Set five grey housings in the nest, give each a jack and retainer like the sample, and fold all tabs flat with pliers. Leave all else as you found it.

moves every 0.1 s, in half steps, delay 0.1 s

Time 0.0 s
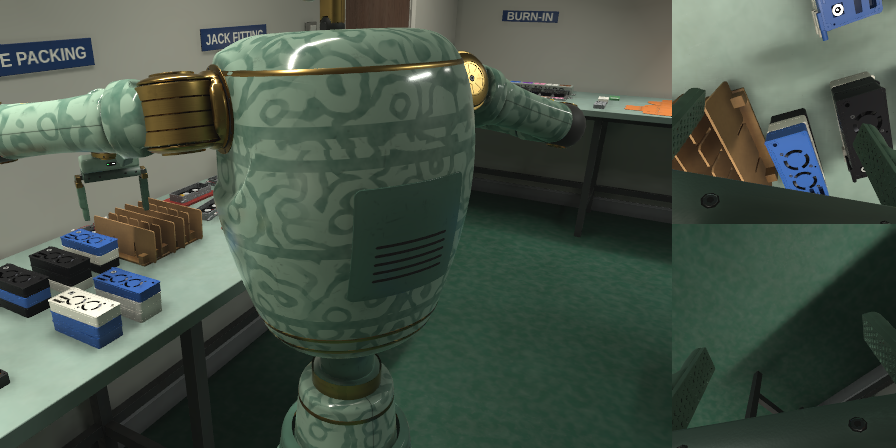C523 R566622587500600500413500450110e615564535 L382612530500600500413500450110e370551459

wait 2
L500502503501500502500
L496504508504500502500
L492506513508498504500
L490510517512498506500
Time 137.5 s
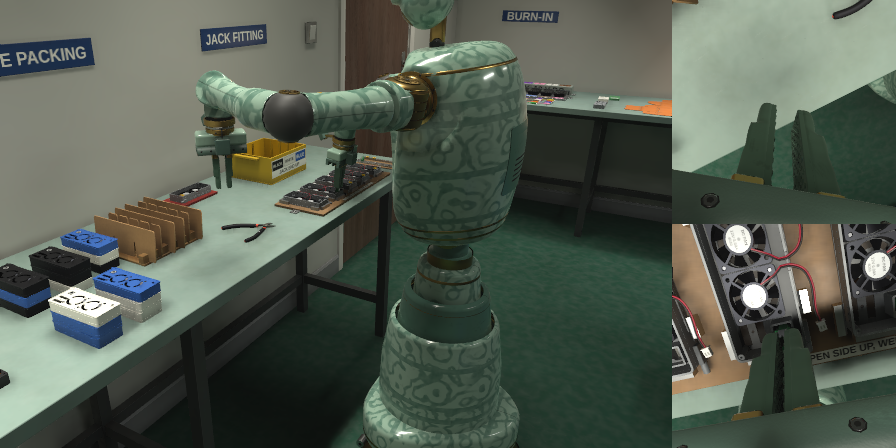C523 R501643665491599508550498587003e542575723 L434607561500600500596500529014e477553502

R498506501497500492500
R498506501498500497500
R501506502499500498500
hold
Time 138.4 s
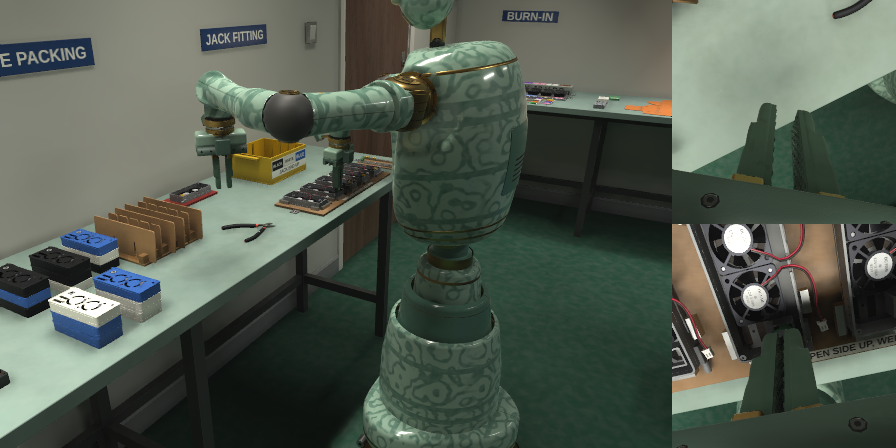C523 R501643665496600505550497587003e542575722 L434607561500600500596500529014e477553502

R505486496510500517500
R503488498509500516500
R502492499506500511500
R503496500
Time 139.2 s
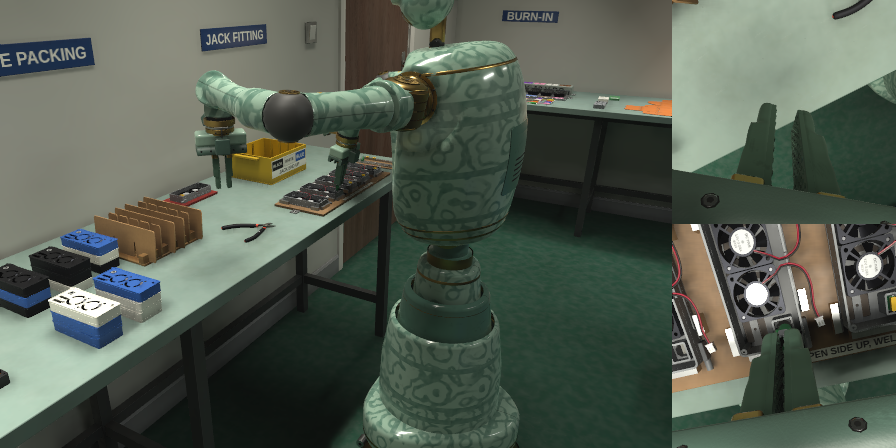C523 R501641665484598512550498586003e542573723 L434607561500600500596500529014e477553502

R501510502491496504500
R500508503
R500506500
R500504500
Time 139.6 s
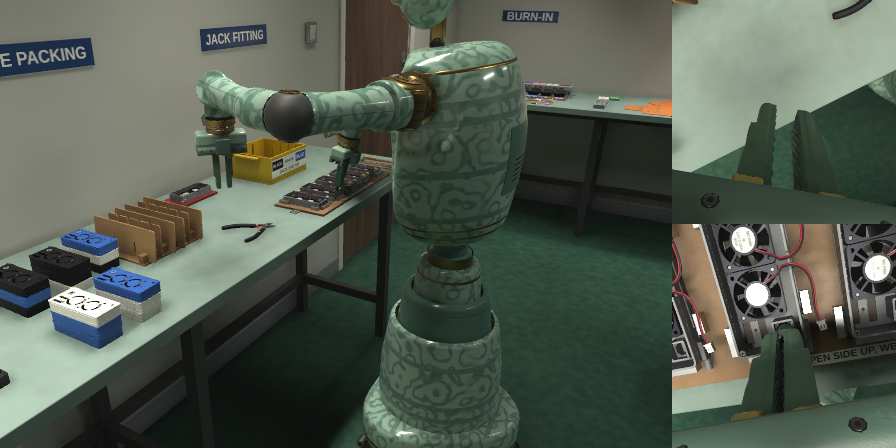C523 R501642665481598506548504588003e546576725 L434607561500600500596500529014e477553502

R500504500
hold
R502500499499500498500
R503500500498500497500
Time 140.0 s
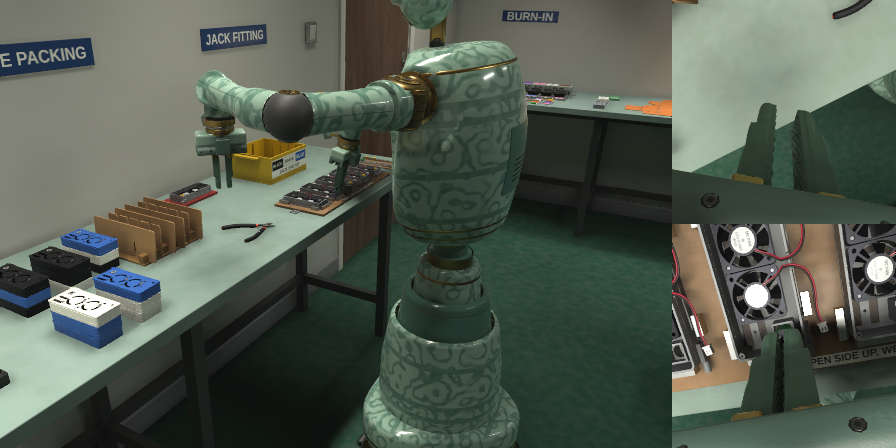C523 R501643665481598506548504588003e546576725 L434607561500600500596500529014e477553502

R500500500497500492500
R498500501494500489500
R498502501493500488500
R498502501493500488500
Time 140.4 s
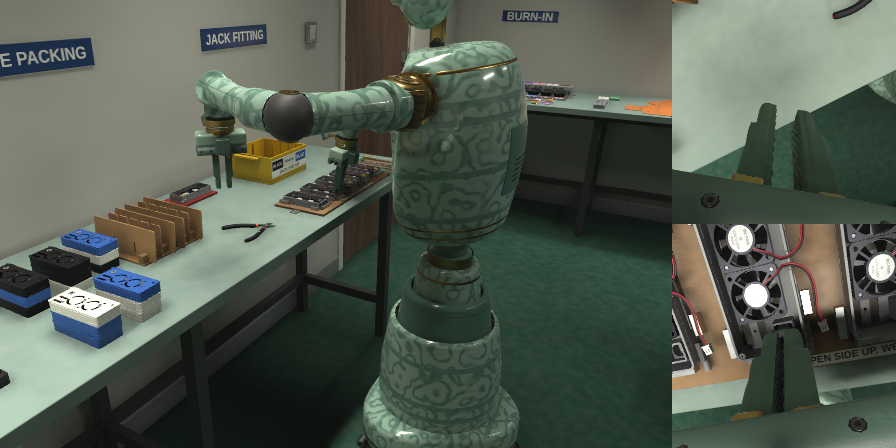C523 R501643665486599503548504588003e546576725 L434607561500600500596500529014e477553502

R498502501494500489500
R498502501495500494500
R500500500
hold
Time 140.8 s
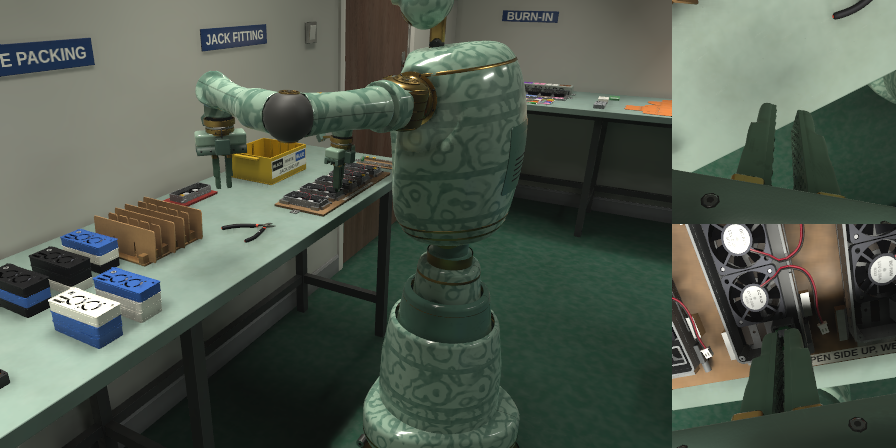C523 R501644666494600499549504587003e546577725 L434607561500600500596500529014e477553502

R500498500500500500500
hold
R500500500
R500502497501500502500
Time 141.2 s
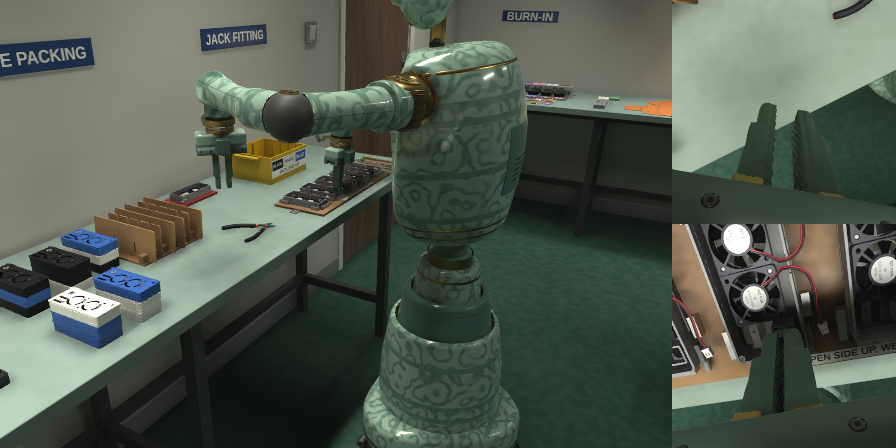C523 R501644666494600498549504587003e546577725 L434607561500600500596500529014e477553502

R500504497502500503500
R501504502502500503500
R502502503
R501500502
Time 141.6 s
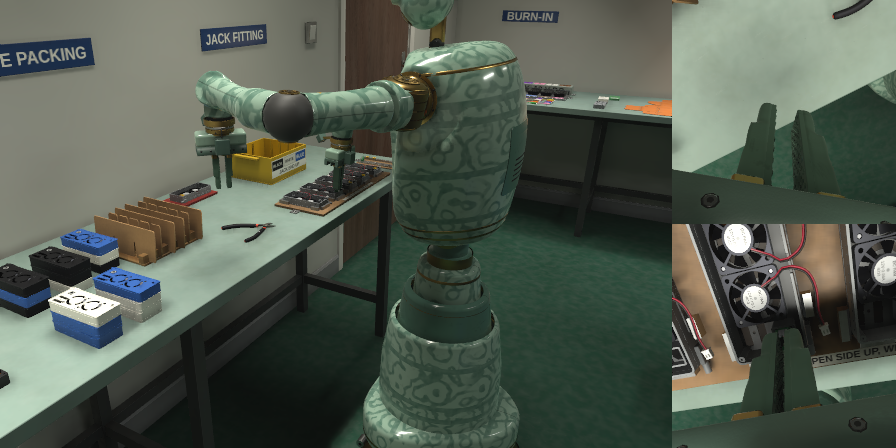C523 R501645665493600500549504587003e546577725 L434607561500600500596500529014e477553502

R499500498
R500500500
R501500502499500498500
R501500502496500495500
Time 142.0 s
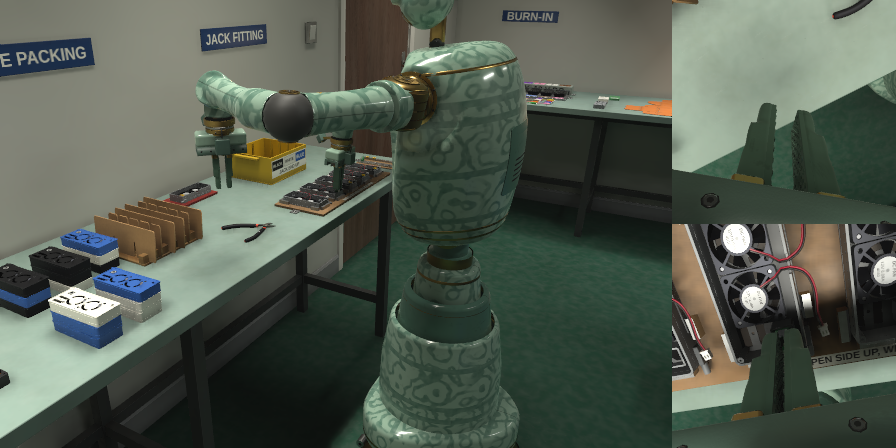C523 R501645666492600500549504587003e546577725 L434607561500600500596500529014e477553502

R499502498496500495500
R499502498497500492500
R500500500497500492500
R500498503
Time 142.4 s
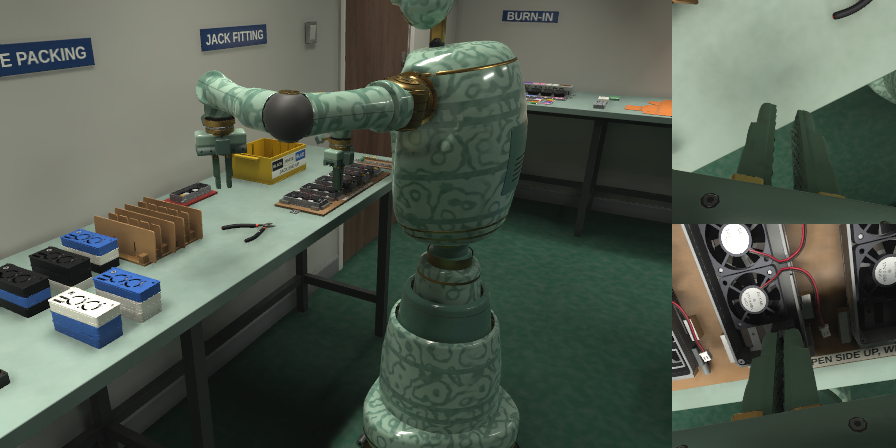C523 R501645665497600497549504587003e546577724 L434607561500600500596500529014e477553502

hold
hold
hold
R500500500500500500510
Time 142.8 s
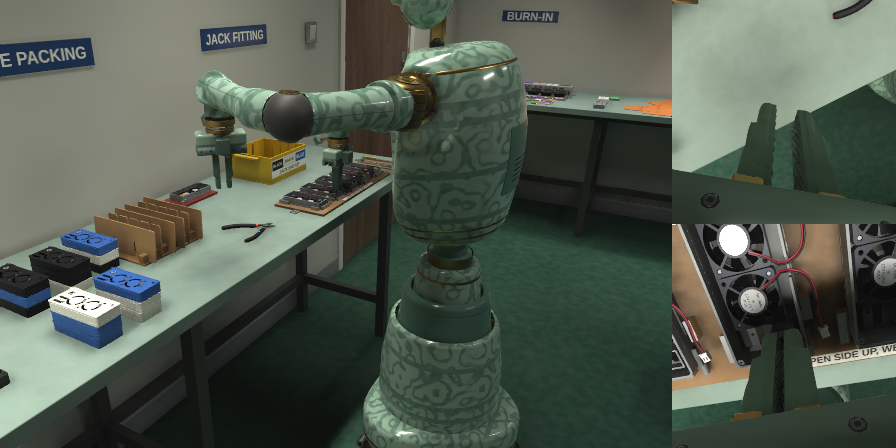C523 R500645666498600496549504587003e546577724 L434607561500600500596500529014e477553502

hold
hold
R502498499
hold
R500494500
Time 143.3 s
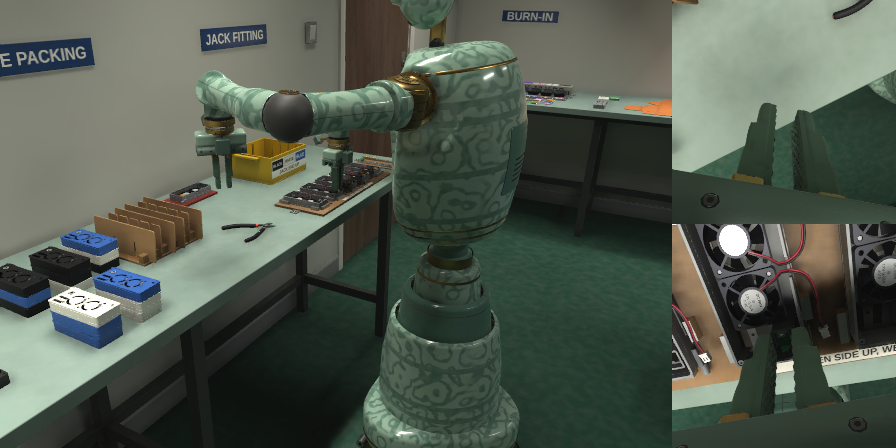C523 R500645666498600496549504587013e546577724 L434607561500600500596500529014e477553502

R500492500
hold
hold
hold
R502496499
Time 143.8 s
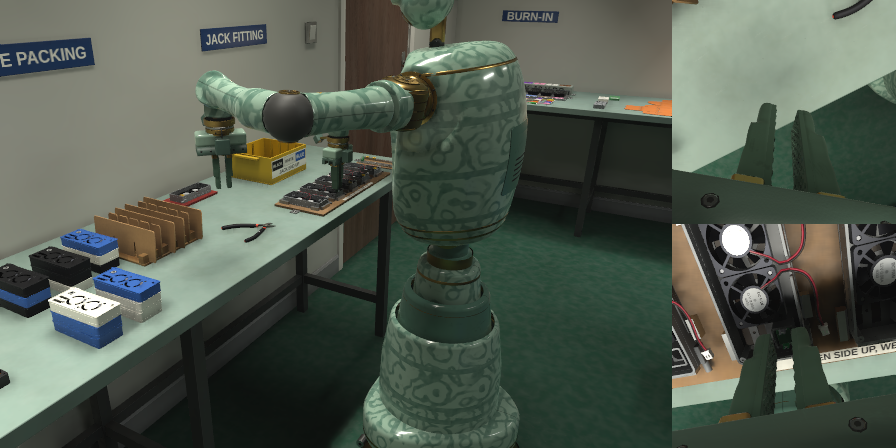C523 R500644666498600496549504587013e546577724 L434607561500600500596500529014e477553502

R501492502
R504488509
R511484524
R519478556502500503500
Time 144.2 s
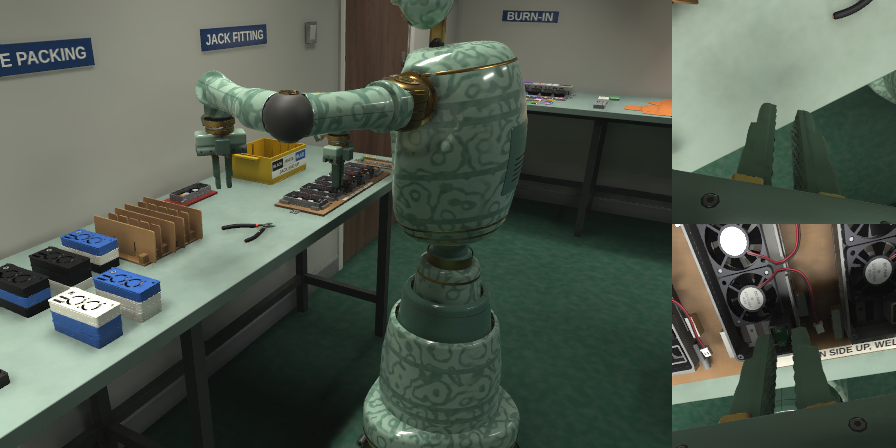C523 R501642667498600496549504587013e546576725 L434607561500600500596500529014e477553502

R530476585505500506500
R536478603505500506500
R538480609506500505503
R540486615506500505500
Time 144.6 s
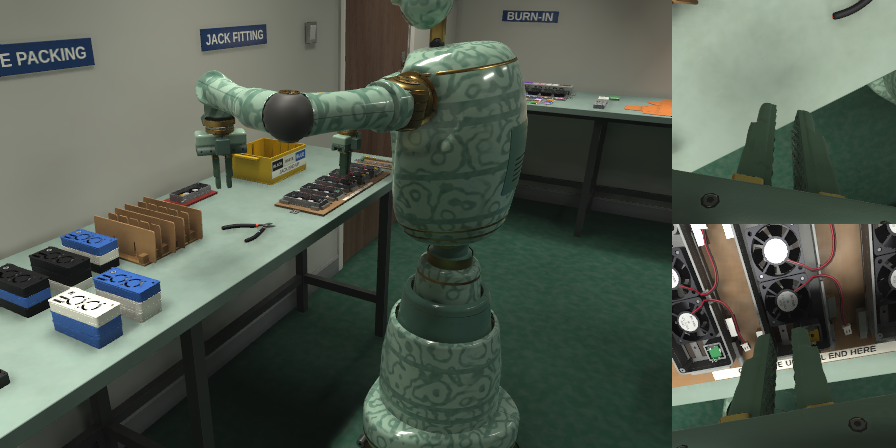C523 R507638686494600499549504587015e560571734 L434607561500600500596500529014e477553502

R540492615505500506500
R540496615505500506500
R539498616506500505500
R537500614506502505500
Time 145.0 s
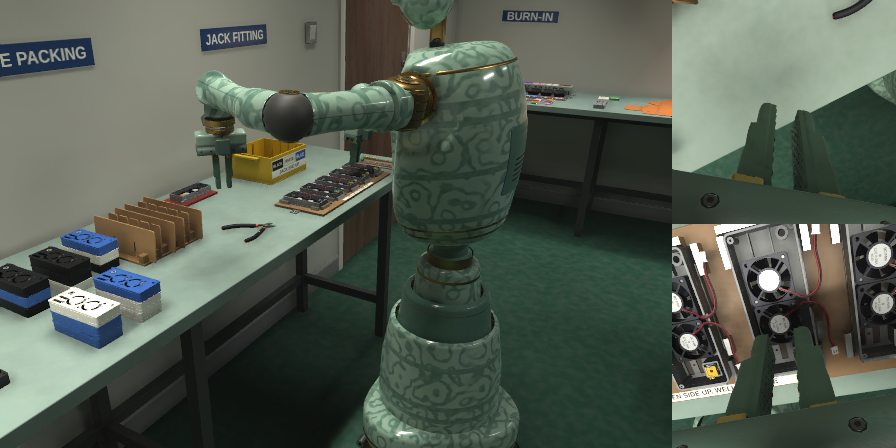C523 R516636711489599503548503588016e583566741 L434607561500600500596500529014e477553502

R539500613508502507500
R540500615508500507500
R541500616506500505503
R539506616505500506500
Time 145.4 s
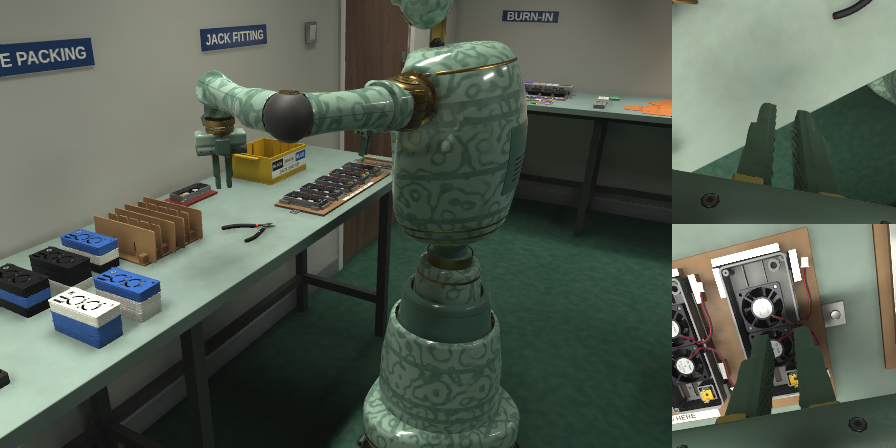C523 R525636736485599507549501587016e601563740 L434607561500600500596500529014e477553502

R537512614506500508500
R538518611508500507500
R536520605506502505500
R528516581506502505500
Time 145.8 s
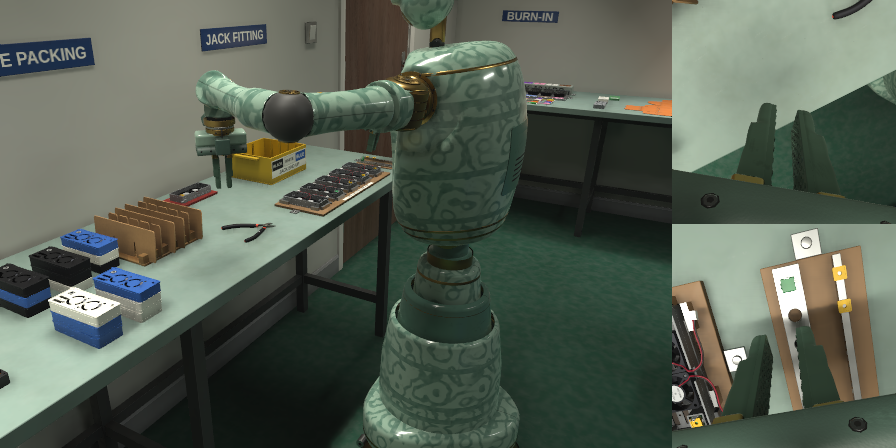C523 R533640761481597511548500587019e611562738 L434607561500600500596500529014e477553502

R518512554
R509506526
hold
R500498500
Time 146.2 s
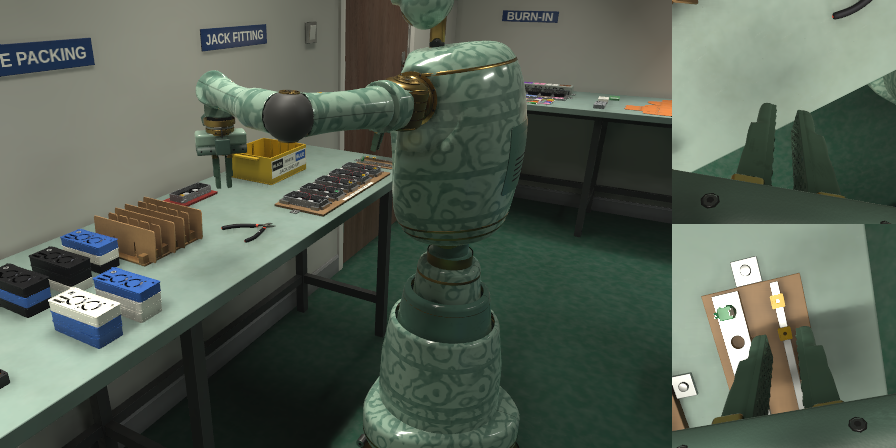C523 R537642771479597513549499587019e612563738 L434607561500600500596500529014e477553502

hold
R500500500
R499508498
R500518497500500503500
R502528499
R500534500
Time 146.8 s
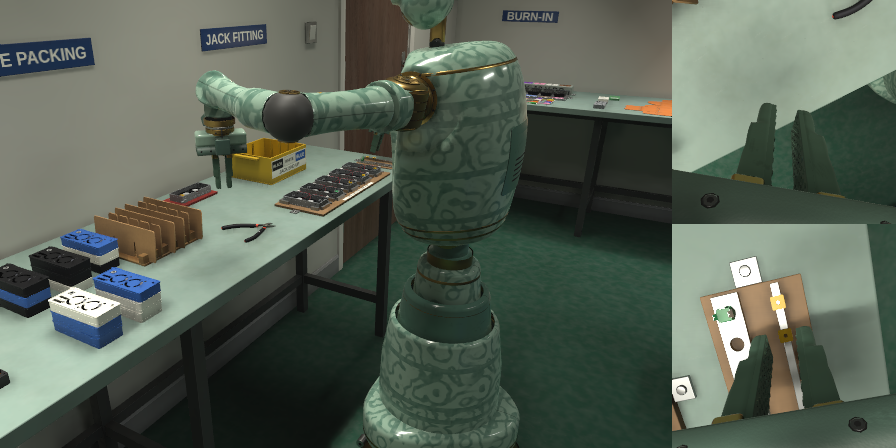C523 R537644771478597513549499587019e611563738 L434607561500600500596500529014e477553502

R499526498
R500518500e494496502
hold
hold
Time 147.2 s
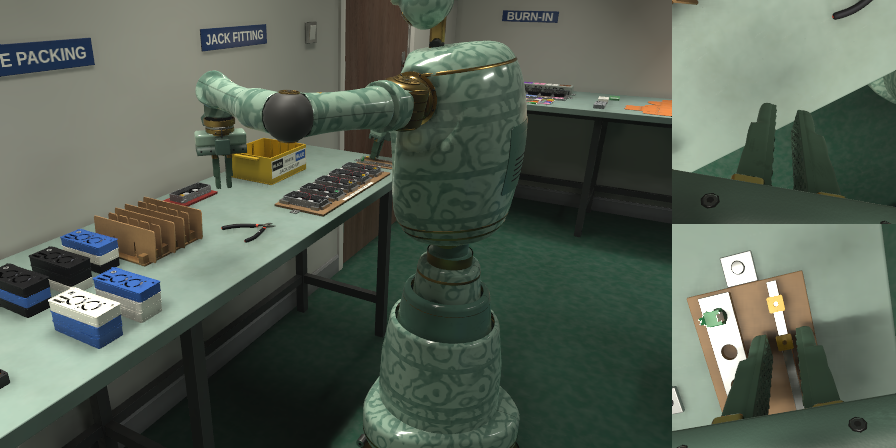C523 R537650771478597513549499587019e609564739 L434607561500600500596500529014e477553502

hold
R502500499500500500481
hold
R500498500
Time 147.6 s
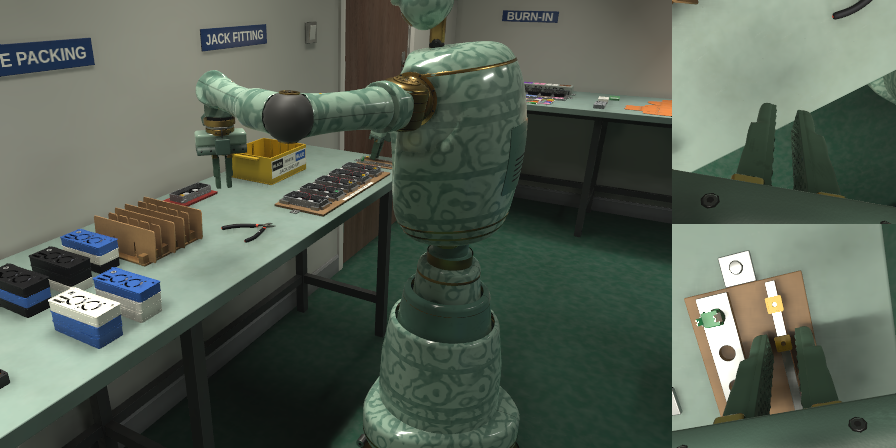C523 R537650771478597513549499587010e609564739 L434607561500600500596500529014e477553502

hold
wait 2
R500494500
R500488497
R498480487
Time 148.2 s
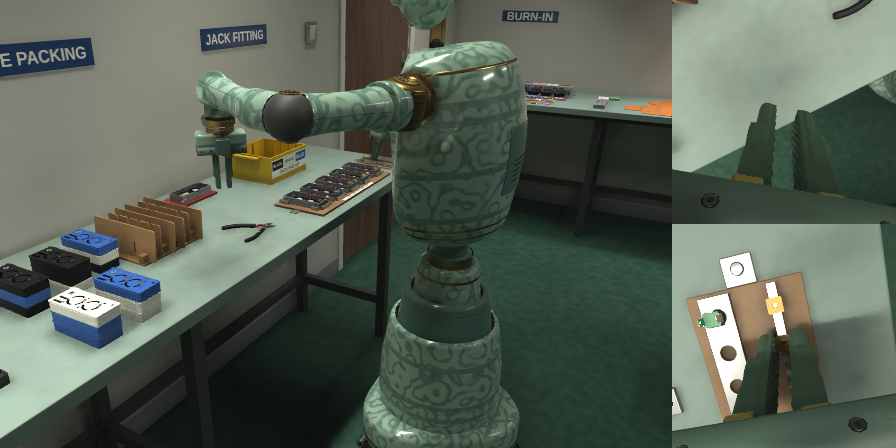C523 R537649771478597513549499587010e609564739 L434607561500600500596500529014e477553502

R493474473499500498500
R483470443498500497500
R470468413495500494500
R463470393495500494500
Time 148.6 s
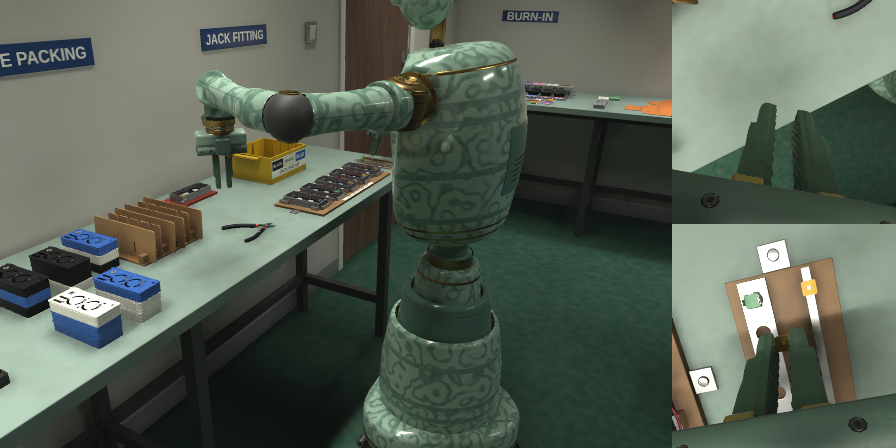C523 R534644762479597512549499587010e611562738 L434607561500600500596500529014e477553502

R461476384494500492500
R462482381496500491500
R462488381496498491500
R462492381494498492500
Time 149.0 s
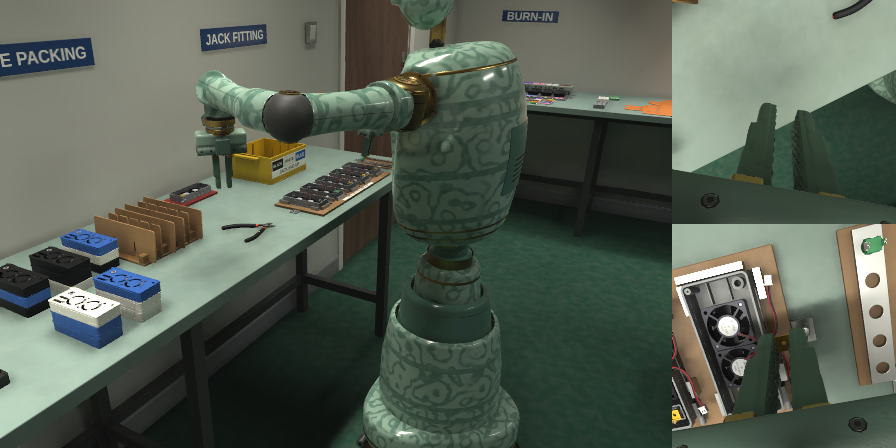C523 R525639737485598510549499587010e604563740 L434607561500600500596500529014e477553502

R462494381494500492500e422506506
R460494383495500494500e410506500
R460494383495500494500e402510493
R461496384494500492500e398514486
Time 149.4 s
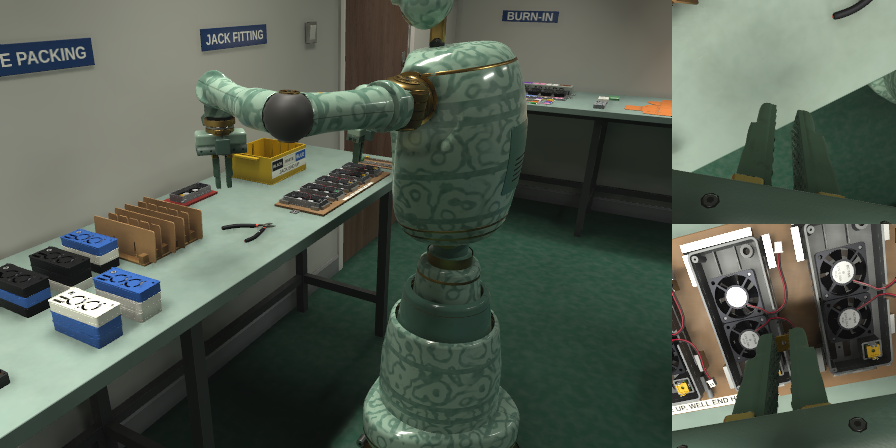C523 R516637712490599506549499587010e587565741 L434607561500600500596500529014e477553502

R461498384494500492500e393516477
R461502384495500494500e392518465
R460508383495500494500
R464516387495500494500
